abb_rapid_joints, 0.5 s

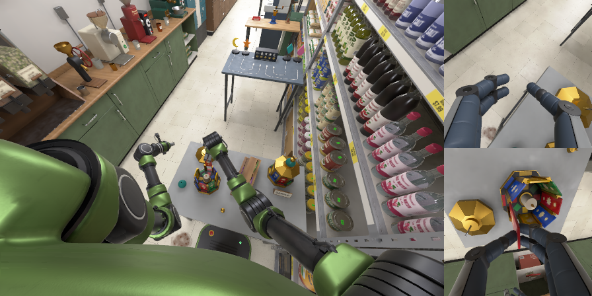R joints -45 27 72 -11 -69 -134, 493 221 224, -20 19 -96, -98 -11 18, 0, tips 0 -7 143, 12 6 146, -12 6 146. L joints 45 0 97 49 -73 63, 510 512 211, 51 35 -79, 59 -81 2, 27, tips 0 23 146, 12 -22 147, -12 -21 147. Torso joints 813. Base. Camera 101 22 1006, 52 15 -84, 27 -96 0
T_ROB_R: MoveAbsJ [-45.3,27.0,71.6,-11.5,-68.8,-134.2], vmax, fine, tool0;
T_ROB_R: g_MoveTo 0.0;
T_ROB_R: Set_thumb [0.0,-7.4,142.8];
T_ROB_R: Set_index [11.5,6.4,145.7];
T_ROB_R: Set_middle [-11.5,5.9,145.9];
T_ROB_L: MoveAbsJ [44.6,0.1,97.2,48.8,-72.9,62.8], vmax, fine, tool0;
T_ROB_L: g_MoveTo 27.3;
T_ROB_L: Set_thumb [0.0,22.7,145.6];
T_ROB_L: Set_index [11.5,-22.0,146.6];
T_ROB_L: Set_middle [-11.5,-21.4,146.5];
Set_torso [813.5];
Set_base [0.0,0.0,0.0];

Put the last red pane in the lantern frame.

T_ROB_R: MoveAbsJ [-45.2,27.0,66.3,-12.0,-63.6,-133.0], vmax, fine, tool0;
T_ROB_R: Set_thumb [0.0,26.7,117.8];
T_ROB_R: Set_index [11.5,-26.5,123.2];
T_ROB_R: Set_middle [-11.5,-27.5,122.5];
T_ROB_L: g_MoveTo 27.5;
T_ROB_L: Set_thumb [0.0,23.0,145.7];
T_ROB_L: Set_index [11.5,-22.3,146.7];
T_ROB_L: Set_middle [-11.5,-21.7,146.6];
Set_base [-0.1,0.0,0.0];
